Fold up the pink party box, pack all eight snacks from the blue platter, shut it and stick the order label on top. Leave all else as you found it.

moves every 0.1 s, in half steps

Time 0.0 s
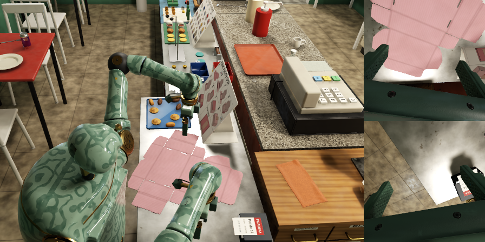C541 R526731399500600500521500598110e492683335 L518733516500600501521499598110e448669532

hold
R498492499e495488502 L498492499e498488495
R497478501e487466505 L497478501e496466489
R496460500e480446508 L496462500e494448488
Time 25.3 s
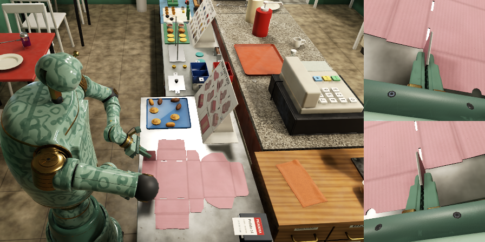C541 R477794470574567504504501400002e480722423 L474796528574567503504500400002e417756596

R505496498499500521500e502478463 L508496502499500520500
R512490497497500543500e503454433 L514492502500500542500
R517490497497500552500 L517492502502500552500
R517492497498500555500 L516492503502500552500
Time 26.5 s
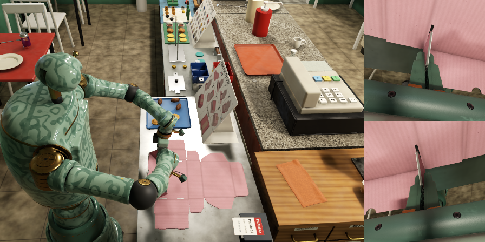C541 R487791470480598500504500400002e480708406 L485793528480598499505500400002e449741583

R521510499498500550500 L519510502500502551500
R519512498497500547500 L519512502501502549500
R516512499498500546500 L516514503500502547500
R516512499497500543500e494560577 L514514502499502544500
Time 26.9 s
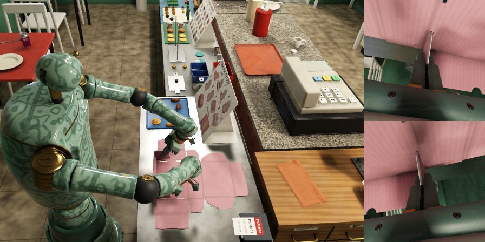C541 R490793470444583499503501400002e481718418 L488794528445583497505500400002e459736568

R505508498498498513500e493538523 L505506503500502513500
R492500498498498477500e496500454 L493498501502502477500
R484494497498500453500 L483494503501500456500
R482494496499500451500 L479494501501500452500e452528581
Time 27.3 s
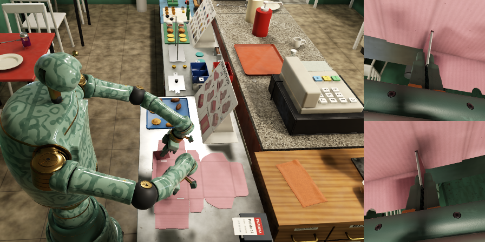C541 R490792470452588499503500400002e480720413 L488794528452588498504500400002e457736572

R484496497500498449500 L479494501500500449500
R482498496500498449500 L479496501500500449500
R480498495500498449500 L479498501501502452500
R479500497499498451500 L478500500501502452500
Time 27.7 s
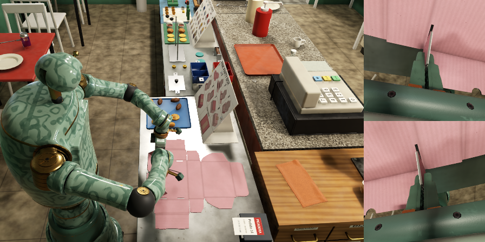C541 R486791470494600500503500400002e478713402 L484792528494600500505500400002e446742585

R483500498500498462533 L481500502500500462533
R490502497500498482500 L488502501500500482500
L497502501500502496500
R500500500500500500500
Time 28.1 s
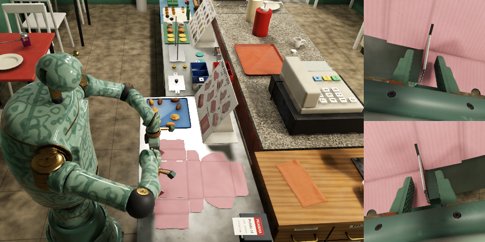C541 R484791470507600501504500400035e478712401 L482792528507600500504500400035e441745589

R513480500501500498508 L513482502501500498508
R538448499500500496500 L538450505500500496500
R565438494503500490511 L563436508498500490511
R582452491506500483500 L581450512494500484500e515488492
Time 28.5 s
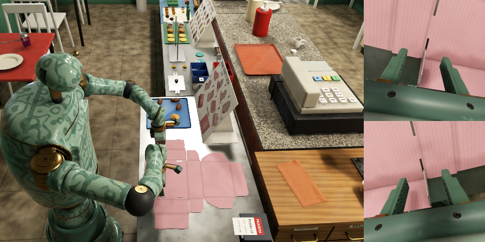C541 R492783469511599502504501400054e478707399 L490784529511599500504499400054e445740589

R591472486508500479511 L591470517493500479511
R599486483509502476500 L599486521492498476500
R599502479509502476505 L599500525492498474505
R594520472509500478500 L594518530494498475500
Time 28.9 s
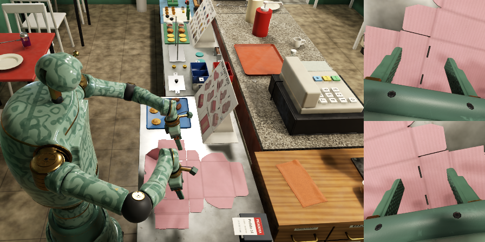C541 R516780465528596509504508400070e476709394 L513781535528596494504493400070e445742586

R586536468505500480500 L585534535495498478500
R580550463502502483500 L579548538498500481500
R559544471500502487500 L560544533500500487500
R527522486 L527522517
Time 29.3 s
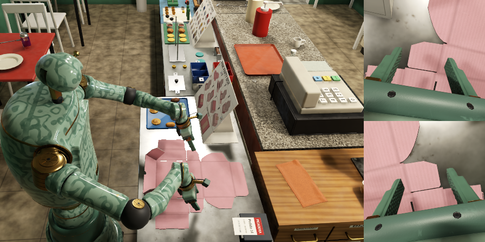C541 R531789459538592510504509400070e475716393 L528790542538592493504491401070e445746583

hold
hold
L498500499501500498500
hold
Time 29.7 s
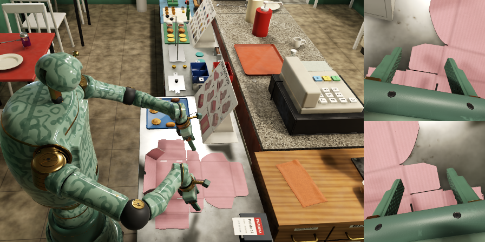C541 R530788459538592510504509400070e475717393 L527790543539592493504491400070e445746583

R500500500
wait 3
L499500497
hold
hold
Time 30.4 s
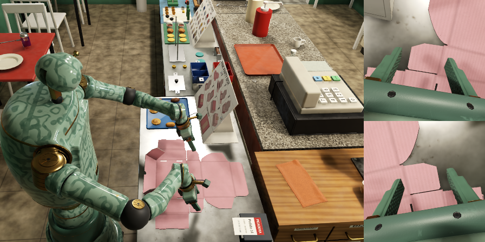C541 R531789459538592510504509400070e475717393 L528790542539592493504491400070e445746583

hold
R500534504501498498500 L499534497500498500500
R502566510 L499564493
R503564508500498500500 L499562493500498500500
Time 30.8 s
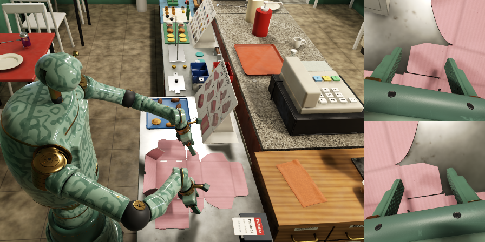C541 R531797461539592510505509401070e475721395 L527799541539592494505491401070e444749581

R501542507 L499542493
R498520517 L498520481
R498508528 L499504471
R497508530 L501500479
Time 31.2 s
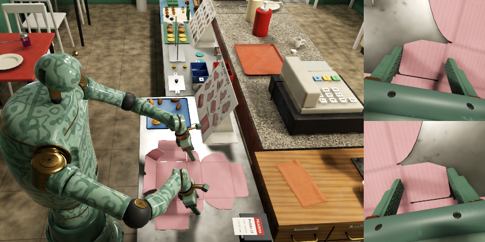C541 R531800463539592508504507400072e475724399 L527802537539592495505492400071e444751578

hold
L501500494
L500500491
R498504514 L500498491
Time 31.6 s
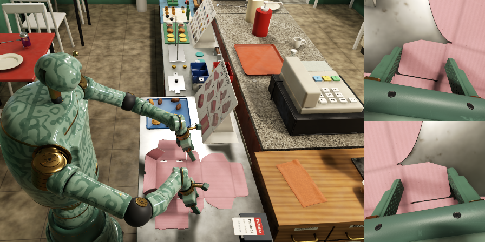C541 R531801463539592507504506400072e476724400 L527802538539592496506493400072e444751578

R498498513 L500492491
R498486514 L500480491
R497462521e505476498 L500458482
R497448525 L499448475
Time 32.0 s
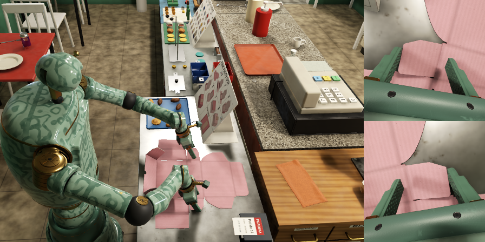C541 R531797464539592508505507400072e476722400 L528798538539592496506493400072e445749578

R497474507 L497476492
R496514485 L498516517
R500536478 L499536524
R501534485 L498534514
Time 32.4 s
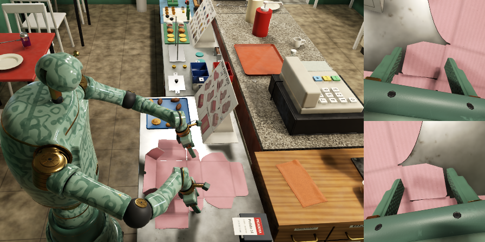C541 R531798462539592510505509401070e475722398 L527800540539592494505492401070e444749580

R498522504 L498522495
R498508519 L501508480
R498492519 L500490482
R499480515 L499476488
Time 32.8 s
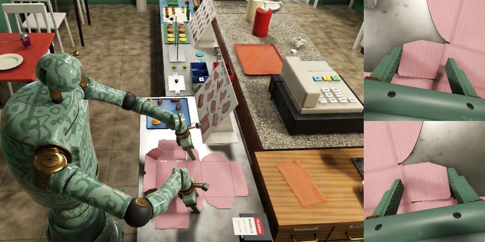C541 R531800464539592509505508400071e476723400 L527801538539592495506492400071e445750578

R498466519 L500466482
R497458525 L500460478
R498458532 L500458469
R498460541504498500493 L500460462496500500493
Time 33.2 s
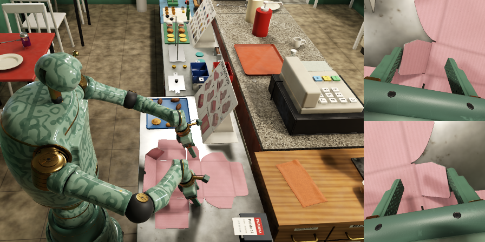C541 R531791468539592510505508400071e477719401 L528792533539592495506492400071e447748578

R495464551506498501500 L501464452494502499500e515500478
R496466558511498501479 L500468445489502499478
R498480555521500501500 L501480447479500499500
R498496550532500502486 L501494452470500499486
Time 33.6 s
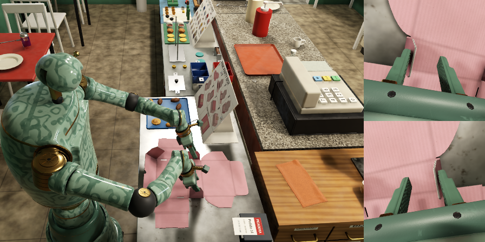C541 R530786480538590520505520402031e479718405 L528787522540590484505480402032e449748574

R496518545535500501500 L500516453465500499500
R498534541536500499500 L501534456465500499500
R497552539533500500500 L500550462468500498500
R499558530527500500500 L500558471474500499500
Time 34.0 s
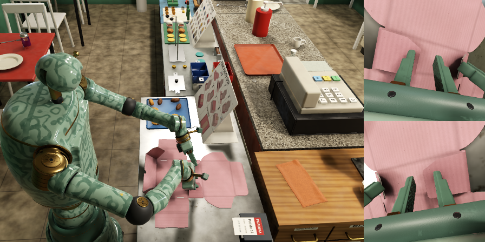C541 R530794489537583542504543410030e476727404 L529795513541583463505457410030e446754571

R498540517 L501540485485500499500
R496508503 L499508497496500498500
R497478488489500499500 L498474514511500501500
R500452471478500500500e514448494 L499448530521500501500
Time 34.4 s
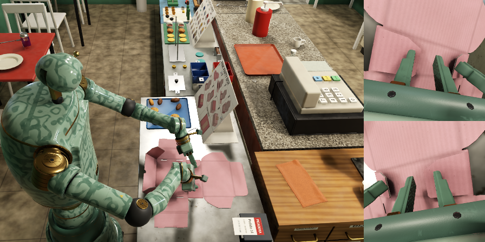C541 R530793488538583540505542409030e475730404 L529795514541584464505458409030e445755571

R501452456471500500500 L497452543529500500500
R500472449469498500500 L496474549532500502500
R499492451470498508500 L497492547531502508500
R499500455471498515500 L497500543528504516500
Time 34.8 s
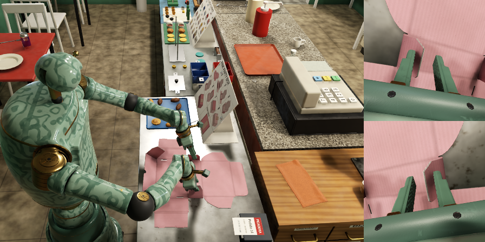C541 R530788479536590524505524403030e477720403 L528789523538590480505477403030e448749574

R497504461473496520500 L493506537523504522500
R494506466477494524500 L492506530521504526500
R496510476481496526500 L494508522517504528500
R496516485483498530500 L495510515515502529500
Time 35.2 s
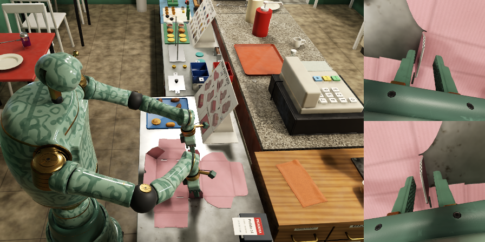C541 R529791472517598507506507400030e479717409 L527791530517598495505494400030e454743570

R496522494485500531500 L497512507511500532500
R496524500489500528500 L498512499510500529500
R497516501494500517500 L497506496507500519500
hold
